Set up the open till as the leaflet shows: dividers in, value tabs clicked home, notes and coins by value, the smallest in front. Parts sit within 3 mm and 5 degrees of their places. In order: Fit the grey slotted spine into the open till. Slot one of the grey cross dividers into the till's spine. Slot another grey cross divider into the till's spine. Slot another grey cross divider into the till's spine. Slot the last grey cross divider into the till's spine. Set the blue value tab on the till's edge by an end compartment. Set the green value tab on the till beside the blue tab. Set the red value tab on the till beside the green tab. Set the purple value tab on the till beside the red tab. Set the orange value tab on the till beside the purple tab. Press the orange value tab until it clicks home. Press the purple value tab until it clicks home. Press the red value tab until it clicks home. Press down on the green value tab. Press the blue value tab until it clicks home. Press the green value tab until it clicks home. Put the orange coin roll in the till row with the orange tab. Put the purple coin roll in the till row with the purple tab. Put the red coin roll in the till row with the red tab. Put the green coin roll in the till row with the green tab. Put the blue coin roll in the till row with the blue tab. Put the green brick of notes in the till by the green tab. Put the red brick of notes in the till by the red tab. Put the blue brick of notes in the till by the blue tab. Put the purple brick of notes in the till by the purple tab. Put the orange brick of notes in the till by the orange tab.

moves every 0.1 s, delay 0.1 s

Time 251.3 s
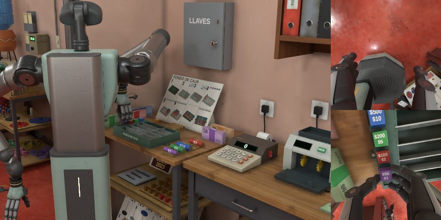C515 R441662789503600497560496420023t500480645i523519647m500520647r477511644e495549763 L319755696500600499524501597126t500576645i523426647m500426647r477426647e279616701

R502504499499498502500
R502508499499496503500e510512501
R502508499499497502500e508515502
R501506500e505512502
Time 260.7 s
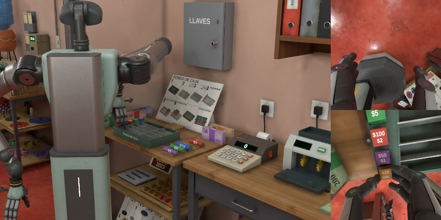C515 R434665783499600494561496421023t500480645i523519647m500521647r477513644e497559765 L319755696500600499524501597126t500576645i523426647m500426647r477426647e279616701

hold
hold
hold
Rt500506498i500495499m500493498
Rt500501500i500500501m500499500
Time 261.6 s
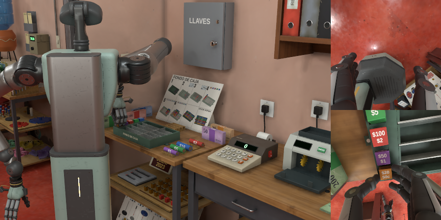C515 R434665783499600494561496421026t500478645i523521647m500522647r477513644e497560765 L319755696500600499524501597126t500576645i523426647m500426647r477426647e279616701

Rt500495500i500505500m500505500r500506501
Rt500494500i500504500m500503500r500508501
Rt500496501i500503500r500508502
Rr500506502
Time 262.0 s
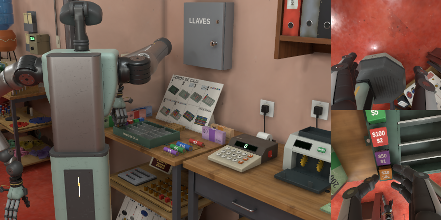C515 R434665783499600494561496421033t500474645i523525647m500525647r477519645e497560765 L319755696500600499524501597126t500576645i523426647m500426647r477426647e279616701

Rr500504501
hold
hold
R501492499
R501483500500499500500
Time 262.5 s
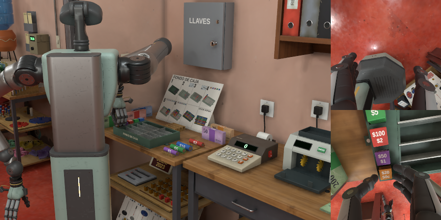C515 R434665783499600494561496421035t500473645i523525647m500525647r477524646e497560765 L319755696500600499524501597126t500576645i523426647m500426647r477426647e279616701

R499475503500496500500
R497472505500493500500
R497475507500493500500
R498483506500495500500
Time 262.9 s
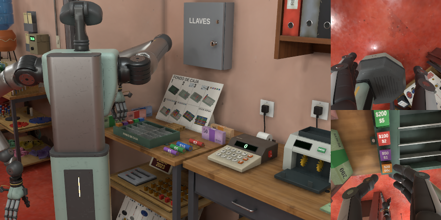C515 R433656784499600494565496424035t500473645i523525647m500526647r477524646e497554764 L319755696500600499524501597126t500576645i523426647m500426647r477426647e279616701

R499491503
hold
hold
hold
R501497499e499497500 L501497500
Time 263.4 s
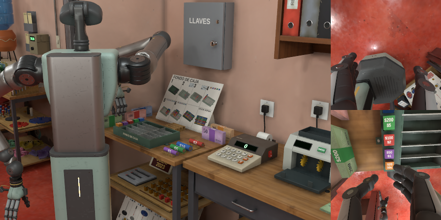C515 R433651786500600494568496427035t500473645i523525647m500526647r477525646e496551763 L319755696500600499524501597126t500576645i523426647m500426647r477426647e279616701

R501490499e499489499 L500491500e500492500
R501482499e499482499 L500482499e499483500
R501477498e500479499 L501476499e498478500
R501477498e500480500 L501476499e498478499
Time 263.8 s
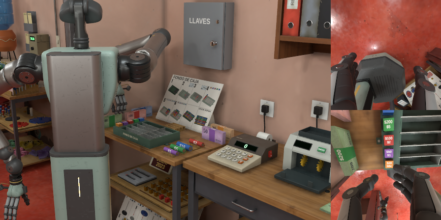C515 R433647786500600494568496427035t500473645i523525647m500526647r477525646e496546763 L319750696500600499524501597126t500576645i523426647m500426647r477426647e278612701

R501478499e500481500 L501478500e499479500
R501480500e500481501 L501481500e501481501
R501484499e499482501 L500484500e503483502
R501490499e499487502 L500489499e503488502
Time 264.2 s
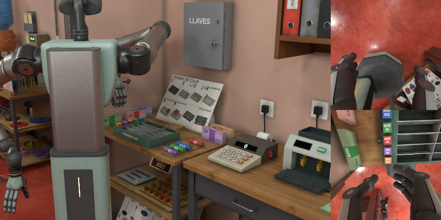C515 R433637786500600494568496427035t500473645i523525647m500526647r477525646e496538763 L319741696500600499524501597126t500576645i523426647m500426647r477426647e278603701

hold
R501499499
hold
hold
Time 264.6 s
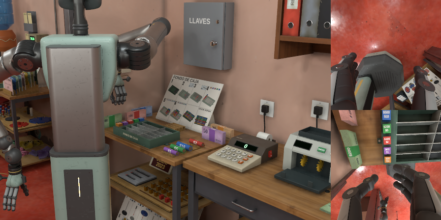C515 R433635786500600494568496427035t500473645i523525647m500526647r477525646e496534763 L319738696500600499524501597126t500576645i523426647m500426647r477426647e279600701

hold
R501510500
R500523502501501500500
R498536505503502500500
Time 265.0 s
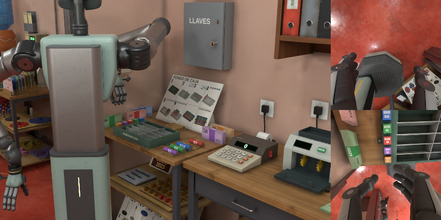C515 R433637786500600494568496427035t500473645i523525647m500526647r477525646e496535763 L319738696500600499524501597126t500576645i523426647m500426647r477426647e279600701

R497543506505502500500
R498538504504502500500
R500527502
R500513501
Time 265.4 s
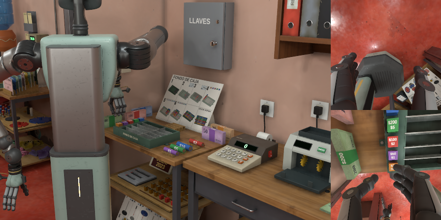C515 R431652788500600498566498425035t500473645i523525647m500526647r477525646e492546767 L319738696500600499524501597126t500576645i523426647m500426647r477426647e279600701

R501503500501500501500
hold
hold
hold
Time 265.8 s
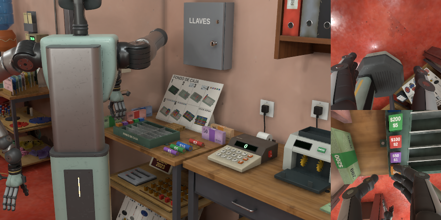C515 R431657789499600499566500425035t500473645i523525647m500526647r477525646e492548767 L319738696500600499524501597126t500576645i523426647m500426647r477426647e279600701

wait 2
Rt500504500i500499501m500499501r500500501
Rt500517502i500500505m500500504r500495503
Rt500538499i500490507m500489507r500495508
Rt500555490i500485507m500485507r500487507
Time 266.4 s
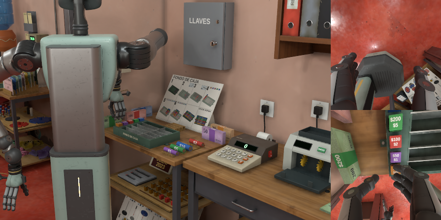C515 R431657789499600500566500425031t500477646i523526649m500526648r477524648e492548767 L319738696500600499524501597126t500576645i523426647m500426647r477426647e279600701

Rt500551484i500484504m500484504r500488505
hold
Rt500523486i500494500
Rt500517488i500497499m500482498r500496500
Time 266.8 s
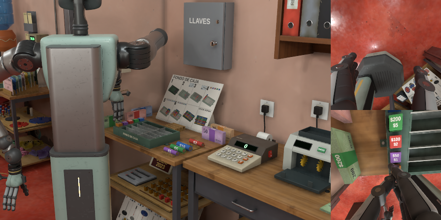C515 R431657789499600500566500425000t500518645i523512656m500528658r477514656e492548767 L319738696500600499524501597126t500576645i523426647m500426647r477426647e279600701

Rt500515489m500482499r500497500
R501503499501500499500t500514489m500483499
R500511499501501498500t500514488m500481498
R500514499t500515487m500482498
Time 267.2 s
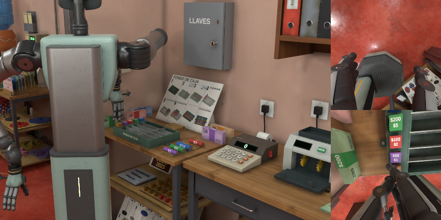C515 R431657789500600500566500425000t500518644i523509655m500530658r477510656e492548767 L319738696500600499524501597126t500576645i523426647m500426647r477426647e279600701

R500512499m500488499
R501510499t500518485m500486499
R501511499t500521481m500487499e497504501
R501511499m500488499
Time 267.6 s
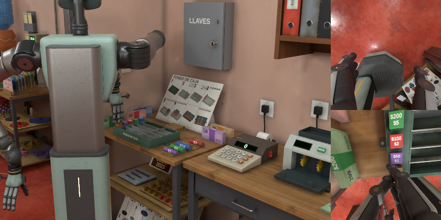C515 R431661789502600500565498424000t500516645i523509655m500529658r477509656e489551768 L319738696500600499524500597126t500576645i523426647m500426647r477426647e279600701

R502511499t500517484
Rt500516484
Rt500517483m500485499
Rt500518482m500483498
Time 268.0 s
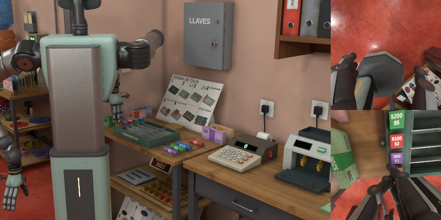C515 R431661789503600499565497424000t500516643i523509655m500529658r477509656e488550768 L319738696500600499524501597126t500576645i523426647m500426647r477426647e279600702

Rt500518482m500481498
Rt500517483m500479497
R501505499t500518483m500477497
R501494499t500518483m500475497
R508490506m500483498
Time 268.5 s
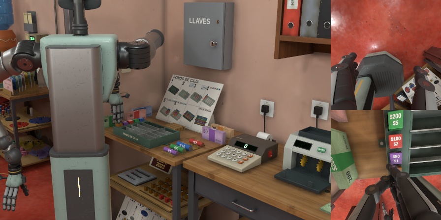C515 R431661789503600498565497424000t500514642i523509655m500527658r477509656e488550768 L319738696500600499524501597126t500576645i523426647m500426647r477426647e279600702

R521492517t500519483m500490499
R523499518t500518484m500494499
R514506509t500519483m500495500
R504510501t500517485m500496500
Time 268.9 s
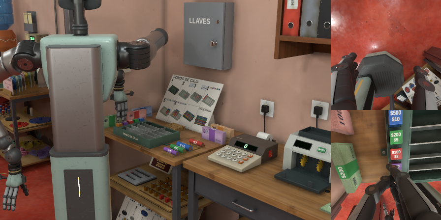C515 R437659795501600500565499424000t500516640i523509655m500527658r477509656e493548767 L319738696500600499524501597126t500576645i523426647m500426647r477426647e279600701

R500510499m500496500
R501510499m500494500
R502512498t500513488m500480499
Rt500513488m500477498
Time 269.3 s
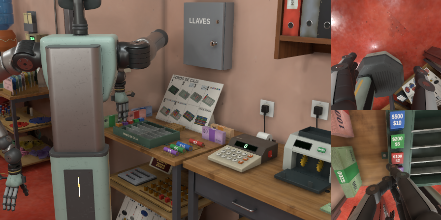C515 R438660796502600500565499424000t500519639i523509655m500533658r477509656e493549767 L319738696500600499524500597126t500576645i523426647m500426647r477426647e279600701

Rt500513489m500474497
R502511497t500513489m500473495
Rt500513489m500471494
Rm500469492
